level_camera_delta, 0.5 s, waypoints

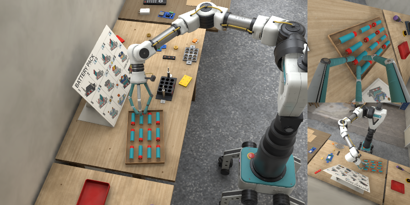R -142 1341 981, 1 77 -64, -86 -32 -40, 27, tips 0 -20 200, 18 10 200, -17 10 200. Base. Camera 2176, -5 79 61, 100 6 0

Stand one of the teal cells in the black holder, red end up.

R500517501500499499478t500505500i496498500m506496500 B500500500
